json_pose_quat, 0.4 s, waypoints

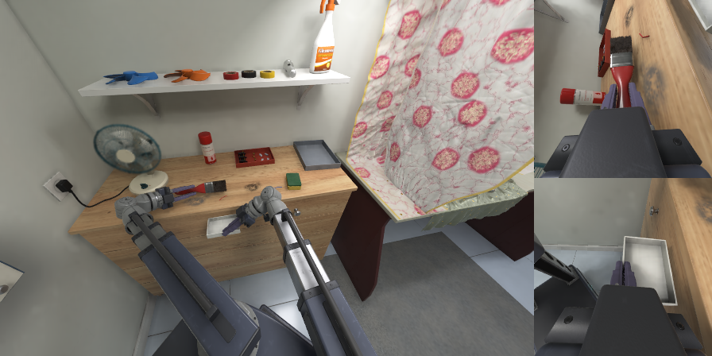R 275 405 830, -59 51 -63, 70 70 -10, 2. L 322 637 898, 93 -12 -34, -36 -37 -86, 22. Camera 30 49 1450, 64 42 -65, 55 -84 0
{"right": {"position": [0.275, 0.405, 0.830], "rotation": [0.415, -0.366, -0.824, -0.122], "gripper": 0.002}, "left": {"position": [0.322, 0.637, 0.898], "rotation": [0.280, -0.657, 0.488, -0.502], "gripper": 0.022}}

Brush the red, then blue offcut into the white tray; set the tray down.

{"right": {"position": [0.292, 0.417, 0.831], "rotation": [0.414, -0.366, -0.824, -0.123], "gripper": 0.000}, "left": {"position": [0.325, 0.634, 0.887], "rotation": [0.275, -0.665, 0.498, -0.484], "gripper": 0.001}}
